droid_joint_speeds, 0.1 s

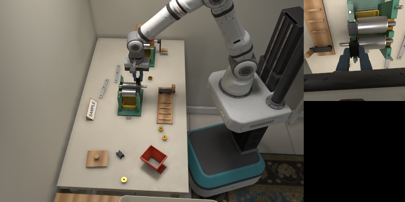R joints 14 23 110 -1 48 -85, 531 -130 163, -1 0 -100, 95 -31 -1, 19. Torso joints 482. Base. Camera 712 799 1142, -16 -61 -77, -96 26 -1

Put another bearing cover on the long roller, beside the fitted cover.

[-0.03, 0.06, -0.05, -0.01, 0.00, 0.03, 0.90, 0.000, 0.000, 0.000, 0.00]
